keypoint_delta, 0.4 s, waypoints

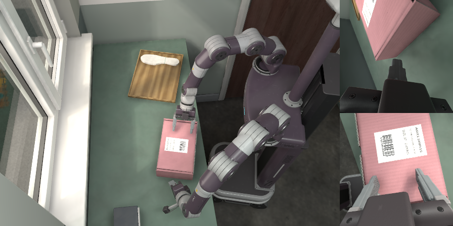R 70 1440 785, -13 85 -51, -99 -8 12, 80. L 16 1456 502, -35 61 71, 29 79 -54, 0. Base. Camera 1541, 0 85 52, 100 0 0

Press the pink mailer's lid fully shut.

R500505500500500500500499500 L500500500502503498499496503 B500500500
